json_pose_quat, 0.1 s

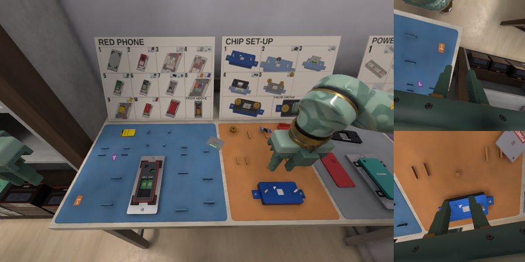R 387 -221 78, 1 1 -100, 1 -100 -1, 33. L 331 378 117, -1 0 -100, -2 100 0, 28. Base. Head 0 48. Camera 174 0 449, 67 0 -74, 0 -100 0
{"right": {"position": [0.387, -0.221, 0.078], "rotation": [0.004, -1.000, -0.004, -0.005], "gripper": 0.033}, "left": {"position": [0.331, 0.378, 0.117], "rotation": [0.004, 0.010, -1.000, 0.002], "gripper": 0.028}, "base": [0.000, 0.000, 0.000], "head": [0.002, 0.832]}

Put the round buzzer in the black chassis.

{"right": {"position": [0.388, -0.275, 0.077], "rotation": [0.000, -1.000, -0.003, -0.004]}, "left": {"position": [0.331, 0.379, 0.117]}}
